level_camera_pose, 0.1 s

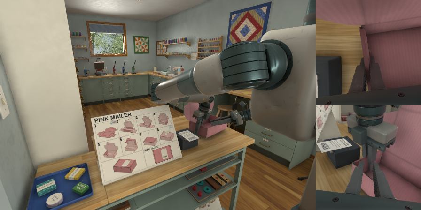R 355 433 958, -91 34 21, 23 0 97, 22. L 264 506 988, -13 98 16, 80 1 60, 8. Base. Camera 544, 0 30 95, 100 1 0
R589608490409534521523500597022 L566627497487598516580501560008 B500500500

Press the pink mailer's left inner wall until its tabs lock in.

R589608490409534521523500597020 L566628497487598516581501559008
